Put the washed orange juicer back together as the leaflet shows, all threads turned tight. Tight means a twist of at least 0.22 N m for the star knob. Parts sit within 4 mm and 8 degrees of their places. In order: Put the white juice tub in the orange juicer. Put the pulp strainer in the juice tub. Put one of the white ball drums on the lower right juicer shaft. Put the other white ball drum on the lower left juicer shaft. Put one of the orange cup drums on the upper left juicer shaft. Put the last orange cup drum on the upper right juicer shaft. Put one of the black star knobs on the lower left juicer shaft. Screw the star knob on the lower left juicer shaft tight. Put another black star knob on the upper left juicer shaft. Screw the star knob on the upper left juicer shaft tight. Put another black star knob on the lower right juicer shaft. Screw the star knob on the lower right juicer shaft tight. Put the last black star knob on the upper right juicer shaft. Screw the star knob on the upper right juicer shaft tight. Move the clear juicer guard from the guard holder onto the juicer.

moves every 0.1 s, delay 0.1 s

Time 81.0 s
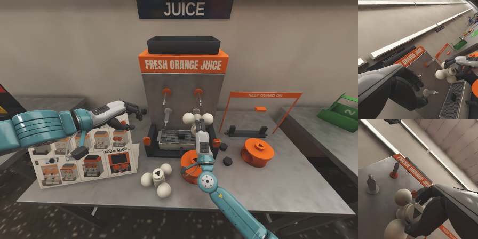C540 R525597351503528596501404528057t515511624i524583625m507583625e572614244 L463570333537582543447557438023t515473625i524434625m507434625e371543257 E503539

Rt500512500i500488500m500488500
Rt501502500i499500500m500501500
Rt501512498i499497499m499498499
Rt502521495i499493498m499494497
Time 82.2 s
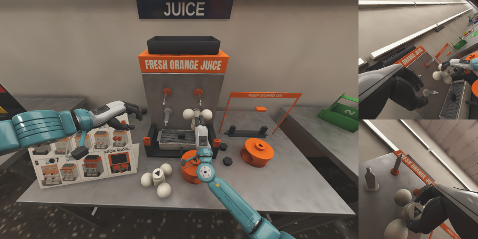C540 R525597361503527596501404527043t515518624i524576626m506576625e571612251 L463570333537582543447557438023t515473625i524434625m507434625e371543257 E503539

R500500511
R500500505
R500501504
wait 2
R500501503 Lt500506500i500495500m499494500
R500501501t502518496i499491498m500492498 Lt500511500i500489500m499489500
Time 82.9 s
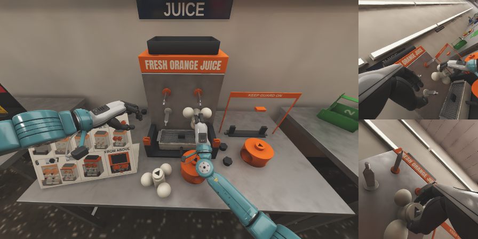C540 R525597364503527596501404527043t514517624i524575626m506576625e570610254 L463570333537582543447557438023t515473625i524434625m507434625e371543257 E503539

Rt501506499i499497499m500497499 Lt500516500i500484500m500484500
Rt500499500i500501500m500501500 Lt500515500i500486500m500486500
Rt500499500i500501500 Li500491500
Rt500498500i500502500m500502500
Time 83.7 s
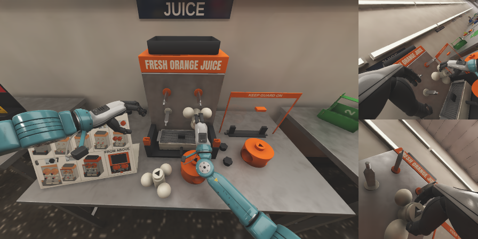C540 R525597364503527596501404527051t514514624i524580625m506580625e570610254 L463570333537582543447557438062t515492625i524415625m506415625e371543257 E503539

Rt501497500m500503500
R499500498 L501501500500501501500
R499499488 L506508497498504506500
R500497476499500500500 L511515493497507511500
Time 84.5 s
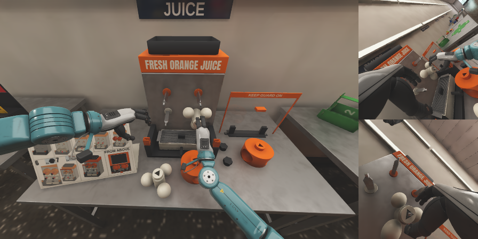C540 R526595352504532595501405532062t515508624i524585625m506586625e573613245 L467578329528590534429543444062t515492625i524415625m506415625e374542263 E503539

R509485492483502498500e508497506 L510521491497514510500
R511485493483501497500 L510522491497515509500
R513484493482500497500 L509521491497516509500
R515482493482499497500 L509521491496516509500
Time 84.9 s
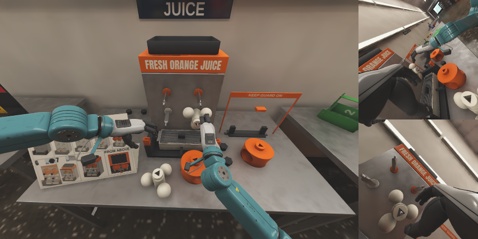C540 R530590347507553584499416554062t515508624i524585625m506586625e577612247 L472587325520595525413529460062t515492625i524415625m506415625e378541270 E503539

R517481493482497498500 L508521491496516508500
R519481493482496498500 L508521492497516507500
R522480493483494498500 L507521492497516507500
R525479493484492499500 L507521492496516507500
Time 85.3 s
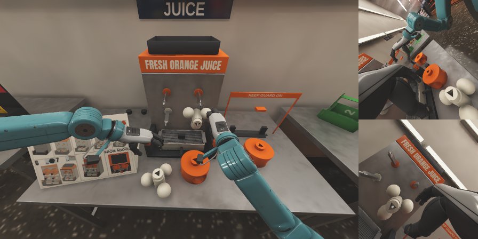C540 R537583343507573568494433574062t515508624i524585625m506586625e582607256 L475596321513598516403516481062t515492625i524415625m506415625e383541277 E503539

R530478492486490499500 L507521492496516506500e515504517
R533478491488488500500 L507520492496517506500
R535479491490486501500 L506519492496517505500
R536481490493484502500 L506519492496517505500
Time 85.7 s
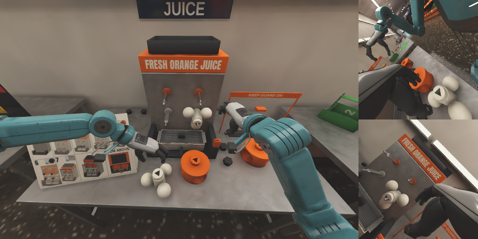C540 R550574339500586551482449584062t515508624i524585625m506586625e594598264 L478605317506600507400506504062t515492625i524415625m506415625e389543284 E503539

R536484489497483504500 L505518493496516504500
R535486489500483505500 L505516494496514504500
R533488489503483506500 L503510496498508502500
R532490489504484506500 L501504498499503501500
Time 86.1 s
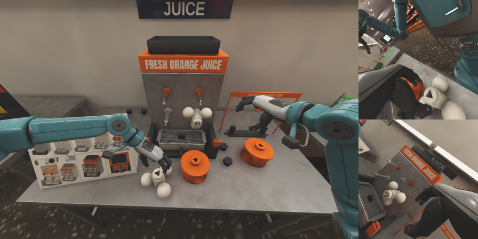C540 R565566334485588545464453580062t515508624i524585625m506586625e609591257 L480613313501600500404501527062t515492625i524415625m506415625e396548290 E503539

R528492489505486506500
R523494491505489505500
R513497495503494503500
R505499498
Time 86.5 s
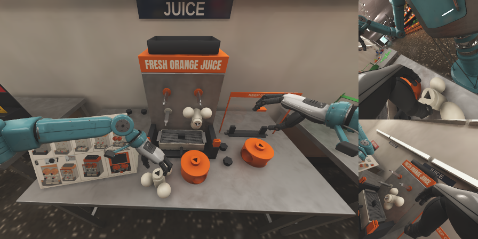C540 R576562330468583546452444568062t515508624i524585625m506586625e615591248 L480614313500600499405500530062t515492625i524415625m506415625e397548291 E503539

R500501499500499501500
R500501500
hold
hold
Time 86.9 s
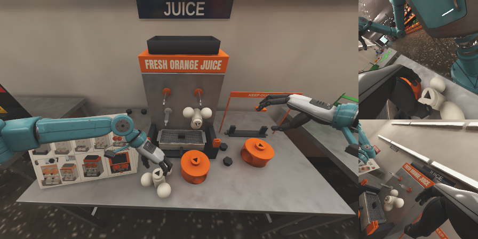C540 R578562329466582547452442566062t515508624i524585625m506586625e614591247 L480614313500600500405500530062t515492625i524415625m506415625e397548291 E503539

L500510500
L500520500501501500500
L500524499e504509501
L500521500t500498500i500503500m500503500e504507501
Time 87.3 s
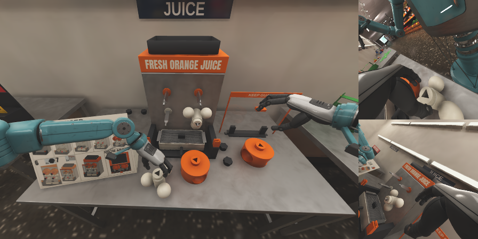C540 R578562329466582547452442566062t515508624i524585625m506586625e615591247 L480618313500600500405500531062t515492625i524415625m506415625e398551291 E503539

L501513500t500492500i500509500m500508500
L501506500t500489500i500511500m500512500
Lt500490500i500505500m500505500
Lt500497500i500504500m500505500
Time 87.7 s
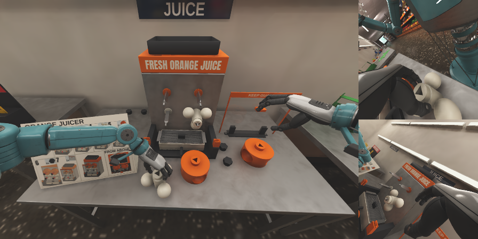C540 R578562329466582547452442566062t515508624i524585625m506586625e614591247 L480625313500600500405500531049t515486625i524422625m506422625e399553291 E503539

Lt500497500
hold
Lt501488498i499506499m500506498
Lt502477494i499511498m500512496
L499498500t503468489i498516496m499517494
L500487500500499500500
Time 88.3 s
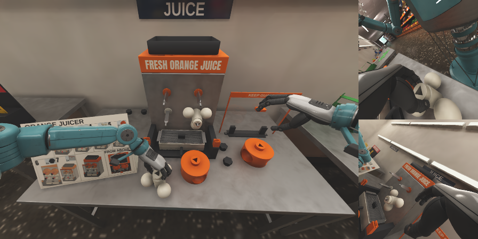C540 R578562329466582546452442566062t515508624i524585625m506586625e614591247 L480625313500600500405500531038t515480624i524427625m506426625e399553291 E503539

L501476500501497499500t502468490i498517496m499520494
L502475501502491498500i498518496m500520493
L502480501502485497500
L503484501502483495500t502471491i499515496m500518493
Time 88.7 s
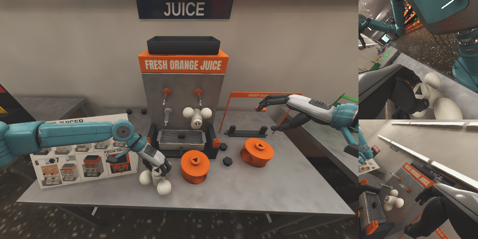C540 R578562329466582547452442566062t515508624i524585625m506586625e614591247 L480617313501600502403501525037t515479624i523428625m505426626e396550290 E503539

L503488501503483494500t502474493i499513497m500516494e487491490
L502490502504483494500t502477494i499512497m500515495e488491490
L502491503504483493500t502479495i499511498m500514495e489495490
L503491503505484492500t502480496m500513496
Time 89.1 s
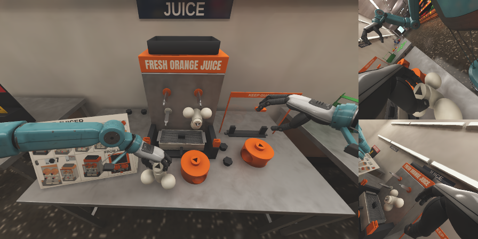C540 R578562329466582546452442566062t515508624i524585625m506586625e614591247 L482612314508599507400508500037t515479624i524428625m506426626e391546286 E503539

L503492502505484491500t502480496i498510498
L503492503506485490500t502480496m500512496
L502493504507486490500t502480496i498509498m500511496
L502494504508487490500
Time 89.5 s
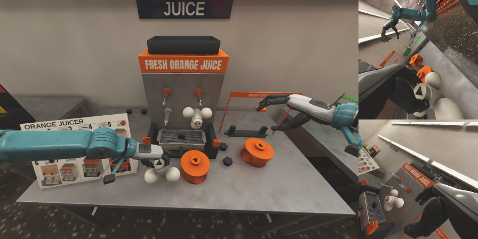C540 R578562329466582547452442566062t515508624i524585625m506586625e614591247 L483608315518597518405522478037t515480625i524428625m506427626e386548280 E503539

L502494504509487489500
L501495505510488489500
L501496505511489489500
L501496504512489490500t501481495i499509498m501508497
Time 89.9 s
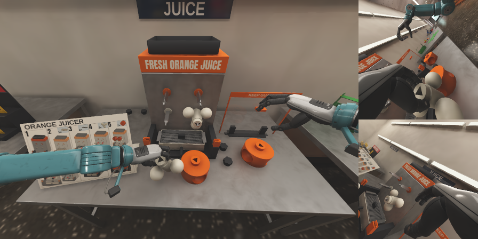C540 R578562329466582546452442566062t515508624i524585625m506586625e615591247 L485606318528590534415539464037t516480625i524428625m506429625e382560272 E503539

L501496503513489490500
L501496502513489490500
L501496502513489490500t501478495i499510498m500509497
L501496501513490491500t501476494i499511497m499510496
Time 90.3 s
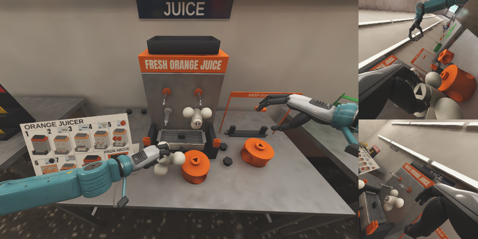C540 R578562329466582546452442566062t515508624i524585625m506586625e615591247 L485604320533578553429558460037t516480624i524428625m507429625e383575263 E503539

L501496499514490492500t501475493i498512497m499511496
L501496499514489493500i498512497e515532474
L501496499515488493500e518531474
L500496499515489493500
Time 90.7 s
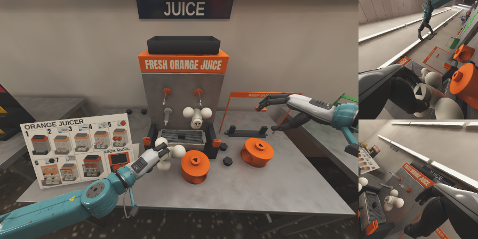C540 R578562329466582546452442566062t515508624i524585625m506586625e615591247 L486602321532562572443573462036t515480624i524428625m506429625e387589252 E503539

L500496498515490494500
L500496499515489495500
L501497499516489495500
L501497500516490496500
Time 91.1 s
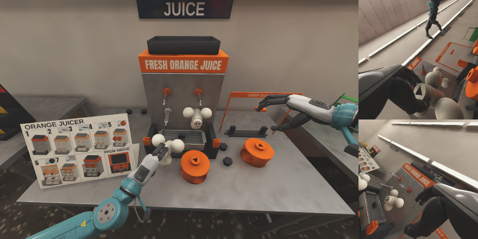C540 R578562329466582546452442566062t515508624i524585625m506586625e614591247 L485600321524542587456585471036t515480624i524428625m506429625e396600241 E503539

L501497500516491496500
L501498501517491496500
L501498503517491497500
L501498509516492498500t501476494
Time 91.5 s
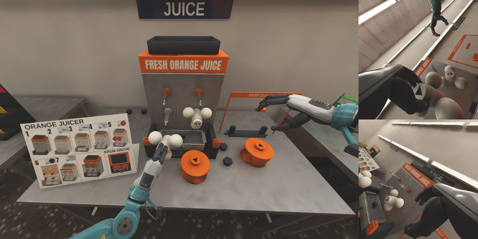C540 R578562329466582546452442566062t515508624i524585625m506586625e614591247 L485599322513519597465593486036t515480624i524428625m506429625e405606238 E503539

L501499515514493498500
L501499520508496499500
L501499521
L500499514
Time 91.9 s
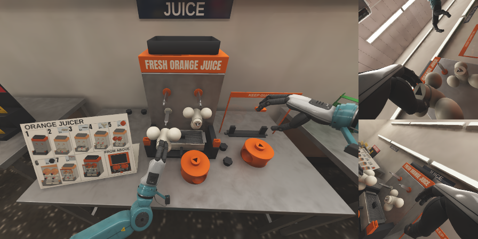C540 R578562329466582546452442566062t515508624i524585625m506586625e614591247 L485598327504501600469595501036t515480624i524428625m506429625e412609244 E503539

L500500506
hold
L500499500501500500500
hold
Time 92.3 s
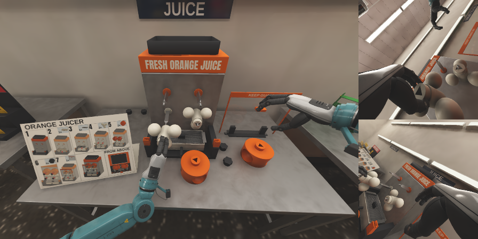C540 R578562329466582547452442566062t515508624i524585625m506586625e614591247 L485598331504501600469595500036t515480624i524428625m506429625e413609246 E503539

hold
L501499499503497500500
L501499499506494500500
L502500503506495500500
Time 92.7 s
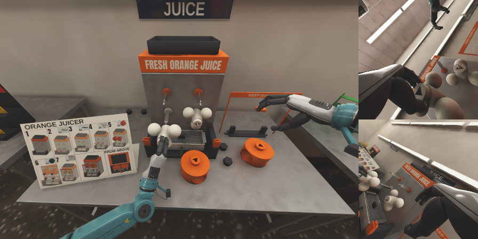C540 R578562329466582546452442566062t515508624i524585625m506586625e614591247 L485598331502499600469595502036t515480624i524428625m506429625e414610246 E503539

L501500508505496500500
L501499513
L500499516
L501499516
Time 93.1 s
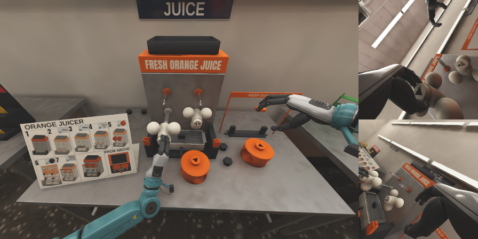C540 R578562329466582546452442566062t515508624i524585625m506586625e614591247 L486598334496492600468595506036t515480624i524428625m506429625e419611249 E503539

L500500516
L500499515
L500499513
L501499509
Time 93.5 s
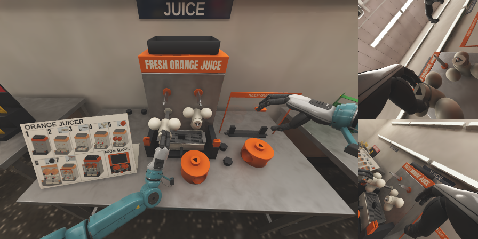C540 R578562329466582546452442566062t515508624i524585625m506586625e614591247 L486597341496492600468595506036t515480624i524428625m506429625e421610253 E503539

hold
L500499501
Lm501510497
hold
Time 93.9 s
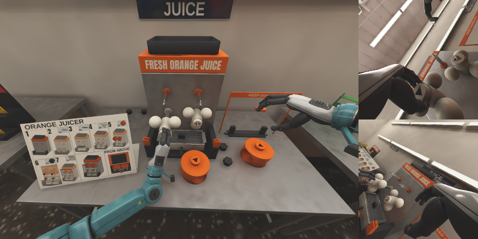C540 R578562329466582546452442566062t515508624i524585625m506586625e614591247 L486597344496493600469595506036t515480624i524428625m506429625e422610255 E503539

hold
L500500509
L501500519
L501499525
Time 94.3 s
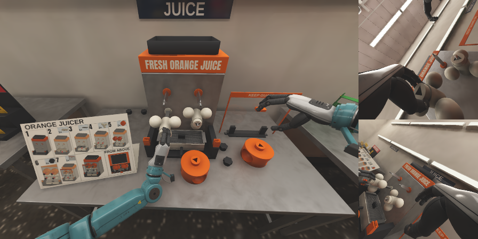C540 R578562329466582547452442566062t515508624i524585625m506586625e614591247 L486598345496493600468595506036t515480624i524428625m507429625e422609256 E503539

L501499526t501477495
L501499526
L501499526
L501499523
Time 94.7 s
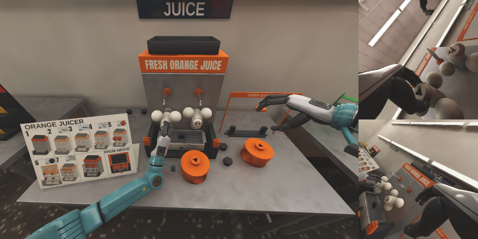C540 R578562329466582547452442566062t515508624i524585625m506586625e614591247 L486597356496492600468595506037t515480624i524429625m507429625e426607264 E503539

L500499518
L500499509
L500500501500500500500t501483497i499508498m499507498
Lt501494499i500503499m500502499
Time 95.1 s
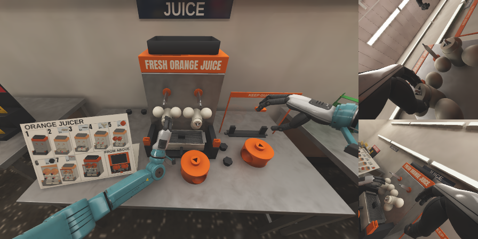C540 R578562329466582547452442566062t515508624i524585625m506586625e614591247 L487597364496492600469595506036t514481624i524429625m507429625e430605269 E503539

Lt500501500i500499500m500499500
Lt500501500i500498500
Lt500501500i500498500m500498500
Lt500501500i500497500m500497500
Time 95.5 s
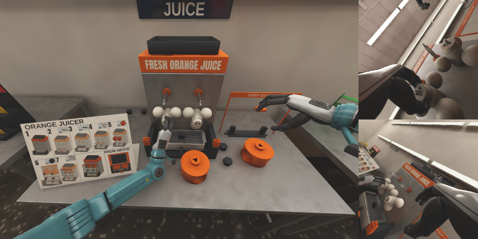C540 R578562329466582547452442566062t515508624i524585625m506586625e614591247 L487597364496493600469595506041t515483624i524427625m507428625e430605269 E503539

Lt500505500i500494500m500493500
Lt500508500i500492500m500491500
Lt500508500
Lt500503500
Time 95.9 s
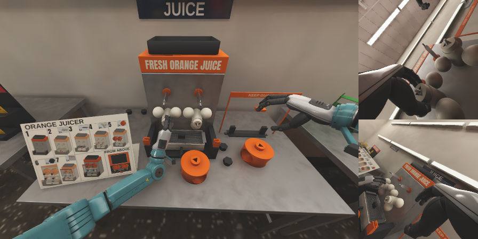C540 R578562329466582547452442566062t515508624i524585625m506586625e614591247 L487597364496492600469595506053t515489624i524420625m507420625e430605269 E503539

L500500500t500499500
hold
L500500498
L500500487
L499500475499500500500t500502500i499497500m500497500
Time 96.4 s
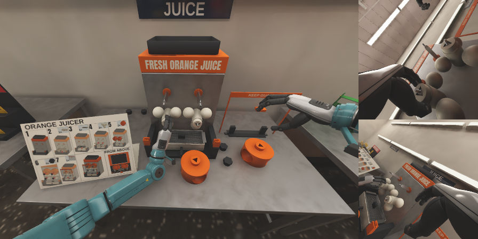C540 R578562329466582546452442566062t515508624i524585625m506586625e614591247 L487597363496493600468595506056t515489624i524418625m507418625e429605268 E503539

L501501468497501500500i499496500
L503501469493502501500i500497500
L506503476488503501500
L509504484485503501500
